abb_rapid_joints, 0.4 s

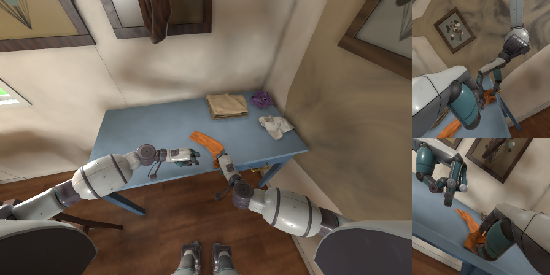R joints 19 48 -68 123 -45 -56 88, 473 -80 836, 56 12 -82, 80 17 57, 24, tips 21 34 153, 30 78 155, 6 78 154. L joints 25 53 -53 111 118 -30 -79, 450 54 876, 12 -56 -82, -17 80 -57, 0, tips 30 -55 100, 26 -60 154, 8 -55 93. Torso joints 569. Base. Head 0 52. Camera 100 0 1542, 62 0 -79, 0 -100 0
T_ROB_R: MoveAbsJ [18.7,48.0,-67.6,122.7,-45.4,-55.7,88.1], vmax, fine, tool0;
T_ROB_R: g_MoveTo 23.7;
T_ROB_R: Set_thumb [21.2,34.2,152.9];
T_ROB_R: Set_index [29.8,78.2,154.6];
T_ROB_R: Set_middle [5.8,78.4,154.5];
T_ROB_L: MoveAbsJ [24.9,53.5,-52.7,111.4,118.2,-29.9,-79.0], vmax, fine, tool0;
T_ROB_L: g_MoveTo 0.0;
T_ROB_L: Set_thumb [30.0,-54.5,99.8];
T_ROB_L: Set_index [25.9,-60.3,153.8];
T_ROB_L: Set_middle [8.4,-54.6,93.1];
Set_torso [569.5];
Set_base [0.0,0.0,0.0];
Set_head [0.1,52.0];

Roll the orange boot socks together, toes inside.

T_ROB_R: MoveAbsJ [18.7,48.2,-67.8,122.8,-44.6,-55.8,87.5], vmax, fine, tool0;
T_ROB_R: g_MoveTo 13.0;
T_ROB_R: Set_thumb [21.5,39.7,153.8];
T_ROB_R: Set_index [29.8,71.7,154.7];
T_ROB_R: Set_middle [5.8,71.8,154.5];
T_ROB_L: MoveAbsJ [24.9,53.4,-52.7,111.3,118.2,-30.0,-79.0], vmax, fine, tool0;
T_ROB_L: Set_thumb [30.2,-54.9,99.9];
T_ROB_L: Set_index [25.9,-59.7,154.3];
T_ROB_L: Set_middle [8.4,-54.3,93.3];
Set_base [0.1,0.0,0.0];
Set_head [0.2,52.1];
